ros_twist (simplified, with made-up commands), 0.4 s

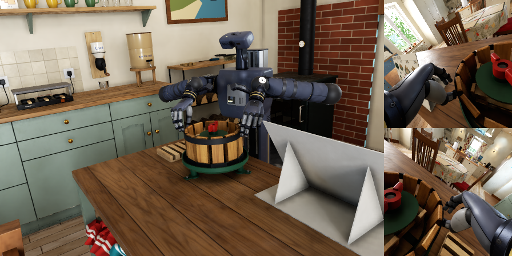R 640 62 170, 22 19 -96, 97 -5 22, 21, tips 15 30 124, 24 66 126, 6 66 125, -10 41 63, -21 39 57. L 579 322 171, 28 -9 -96, -88 -43 -21, 25, tips 23 -26 124, 23 -66 126, 7 -67 125, -10 -40 66, -22 -39 59. Base. Camera 1549 895 560, -72 -63 -30, -64 77 -7

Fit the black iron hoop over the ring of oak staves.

right_twist: {linear: {x: 0.006, y: -0.028, z: 0.002}, angular: {x: 0.00, y: 0.00, z: 0.00}}
right_gripper: {position: 0.024}
right_thumb: {thumb_x: -0.002, thumb_y: -0.004, thumb_z: -0.001}
right_index: {index_x: 0.000, index_y: 0.003, index_z: 0.000}
right_middle: {middle_x: 0.000, middle_y: 0.003, middle_z: 0.000}
right_ring: {ring_x: 0.000, ring_y: 0.000, ring_z: 0.006}
right_little: {little_x: -0.001, little_y: 0.000, little_z: 0.004}
left_twist: {linear: {x: -0.004, y: 0.028, z: 0.003}, angular: {x: 0.00, y: 0.00, z: 0.00}}
left_gripper: {position: 0.024}
left_thumb: {thumb_x: -0.020, thumb_y: -0.002, thumb_z: 0.000}
left_index: {index_x: 0.000, index_y: 0.000, index_z: 0.000}
left_middle: {middle_x: 0.000, middle_y: 0.000, middle_z: 0.000}
left_ring: {ring_x: 0.000, ring_y: 0.000, ring_z: 0.000}
left_little: {little_x: 0.000, little_y: 0.000, little_z: 0.000}
cmd_vel: {linear: {x: 0.000, y: 0.000}, angular: {z: 0.000}}
